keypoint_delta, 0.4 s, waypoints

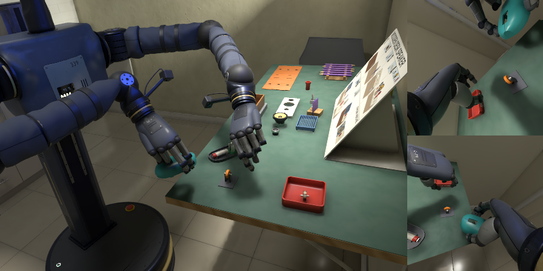R -91 401 605, 27 95 15, 49 0 -87, 49, tips 15 14 124, 24 77 125, 7 79 126, -10 43 56, -22 42 51. L 79 413 594, 31 89 -33, 35 22 91, 19, tips 15 -23 124, 15 -70 125, 7 -44 72, -10 -41 63, -22 -39 59. Camera 491, -5 49 87, 100 9 0

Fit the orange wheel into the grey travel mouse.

R500500500507500487492499514t503531493i498483497m499483496r500499500l500500500 L447506529492501494493503503t501500500i500500500m500500501r500501502l500500500
